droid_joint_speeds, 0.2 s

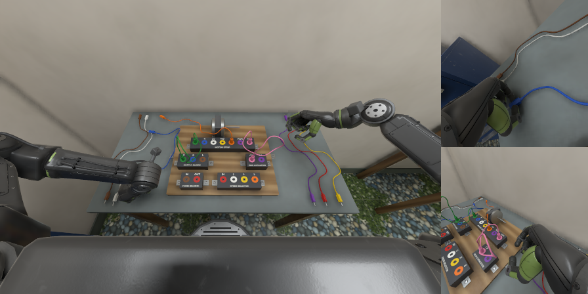R joints 32 71 -35 103 110 -56 0, 434 -259 152, -25 54 -81, 91 42 0, 12, tips 17 28 107, 17 66 108, 7 43 74, -10 40 66, -21 39 59. L joints 77 53 -123 131 52 -102 173, 268 307 -2, -6 0 -100, -8 -100 0, 0, tips 18 -36 105, 19 -57 107, 6 -45 63, -10 -43 56, -22 -42 51. Torso joints 427. Base. Head 0 56. Camera 93 -1 584, 56 0 -83, 0 -100 0

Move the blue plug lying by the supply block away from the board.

[0.01, -0.01, 0.00, -0.01, -0.01, -0.01, 0.00, 0.88, 0.000, 0.000, 0.000, 0.000, 0.000, 0.000, 0.000, 0.000, 0.000, 0.000, 0.000, 0.000, 0.000, 0.000, 0.000, 0.01, 0.03, 0.01, 0.02, 0.00, -0.01, -0.02, 1.00, 0.000, 0.000, 0.000, 0.000, 0.000, 0.000, 0.000, 0.000, 0.000, 0.000, 0.000, 0.000, 0.000, 0.000, 0.000, 0.000, 0.000, 0.000, 0.00, 0.00, 0.00]
